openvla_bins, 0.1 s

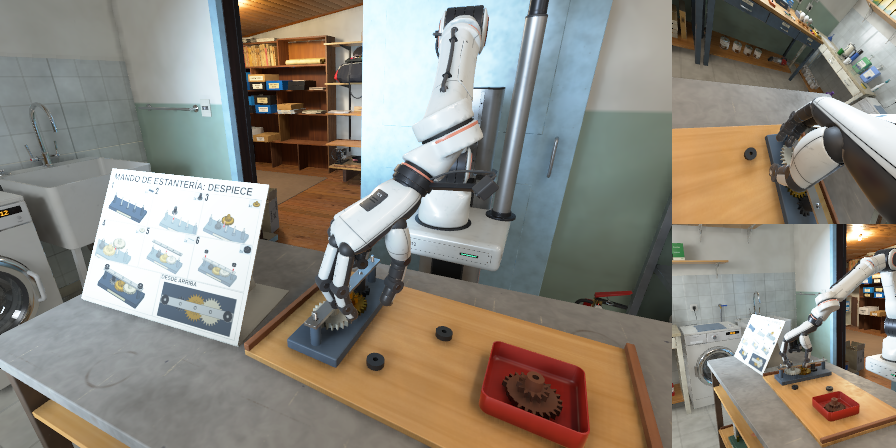R 52 124 561, 2 92 40, -94 15 -30, 45, tips 21 33 176, 34 100 178, 9 99 177, -14 58 93, -31 56 83. Base. Camera 1306, -2 -92 -38

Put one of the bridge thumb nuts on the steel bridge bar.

131 136 123 129 112 121 84 128 128 128 128 128 128 128 128 128 128 128 128 128 127 128 128 128 128
